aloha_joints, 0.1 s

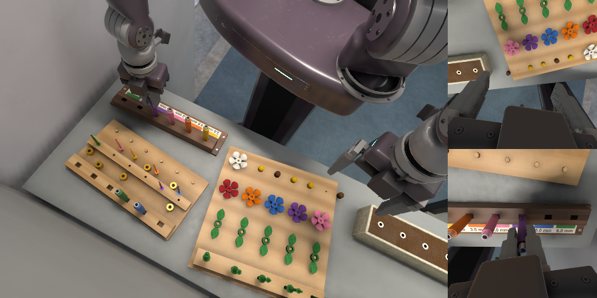R joints -6 11 64 98 1 8 -25, 318 -161 109, -1 0 -100, 50 -86 -1, 14. L joints 40 3 18 146 -1 13 -38, 208 313 246, 0 1 -100, 0 -100 -1, 94. Torso joints 808. Base. Camera 499 199 663, -36 -23 -91, -70 71 10
[0.690, 0.053, 0.312, 2.552, -0.026, 0.223, -0.665, 1.00, -0.104, 0.190, 1.108, 1.714, 0.011, 0.143, -0.434, 0.15, 0.808, 0.000, 0.000, 0.000]

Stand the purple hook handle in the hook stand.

[0.690, 0.053, 0.312, 2.551, -0.027, 0.223, -0.664, 1.00, -0.104, 0.230, 1.124, 1.684, 0.012, 0.116, -0.435, 0.00, 0.808, 0.000, 0.000, 0.000]
